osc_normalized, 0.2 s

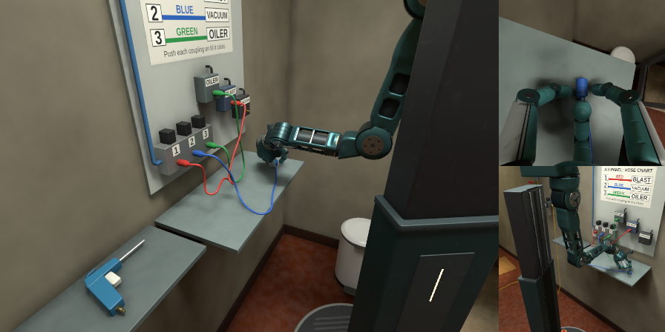R 394 280 13, 50 -24 -83, -62 -77 -15, 32, tips 0 -26 147, 22 13 153, 18 -11 99. Base. Camera -584 418 502, 89 -3 -45, -5 -100 -2

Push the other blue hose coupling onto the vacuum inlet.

[0.001, -0.001, -0.023, 0.000, 0.000, 0.000, 0.56, 0.000, 0.000, 0.000, 0.000, 0.000, 0.000, 0.000, 0.000, 0.000, 0.000, 0.000, 0.000]
